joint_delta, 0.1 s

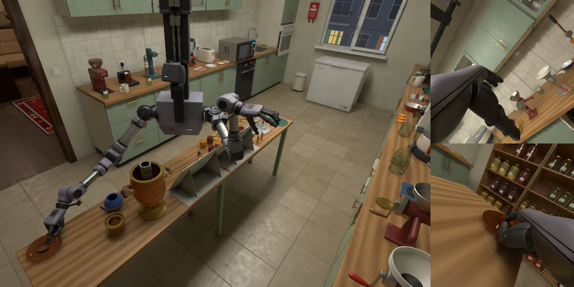R joints 29 36 52 52 -29 -14, 632 -611 -4, 40 5 -92, 88 -30 37, 0, tips 33 78 95, 27 112 120, 5 40 64, -11 37 58, -27 36 55. L joints 72 17 118 137 110 165, 512 433 608, 27 67 -69, -50 -51 -69, 96, tips 15 12 123, 26 -105 124, 5 -106 125, -16 -106 122, -40 -102 103. Torso joints 351. Base. Camera 1405 168 1117, -83 4 -55, 2 100 4

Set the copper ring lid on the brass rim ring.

R422513599478496569500t500500501i499498501m500500500r500500500l500500500 L500501501500500499500 B500500500
